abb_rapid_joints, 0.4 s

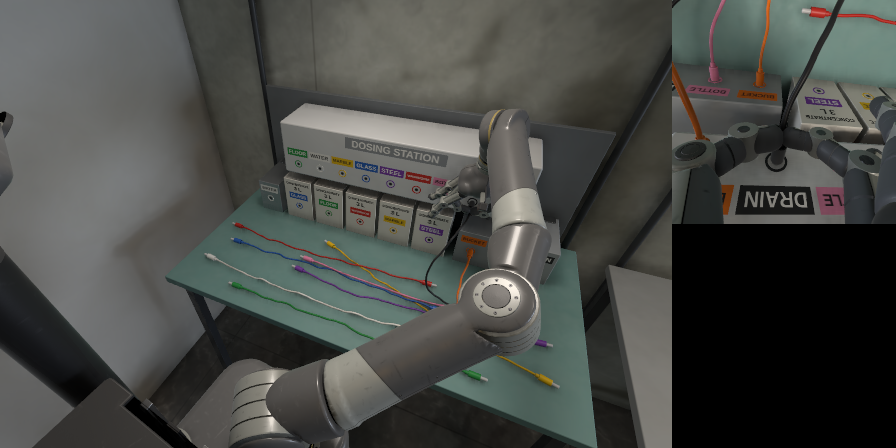R joints 54 66 96 68 -102 107 -116, 739 -146 1061, 25 10 -96, -20 98 5, 0, tips 0 -13 160, 30 94 177, 0 7 162, -30 103 174. Torso joints 676. Base. Camera -73 -213 1648, 65 40 -65, 50 -86 -2
MoveAbsJ [53.5,66.1,95.7,68.4,-102.3,107.0,-116.2], vmax, fine, tool0;
g_MoveTo 0.0;
Set_thumb [0.0,-12.6,159.5];
Set_index [30.3,94.0,176.6];
Set_middle [0.0,7.4,161.8];
Set_ring [-30.3,102.7,173.6];
Set_torso [675.6];
Set_base [0.0,0.0,0.0];

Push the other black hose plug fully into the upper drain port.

MoveAbsJ [49.1,66.3,93.3,63.0,-102.4,106.7,-118.0], vmax, fine, tool0;
Set_thumb [0.0,9.8,142.7];
Set_index [30.3,93.8,177.0];
Set_middle [0.0,-25.8,133.9];
Set_ring [-30.3,107.9,170.1];
Set_base [-0.3,0.0,-0.1];
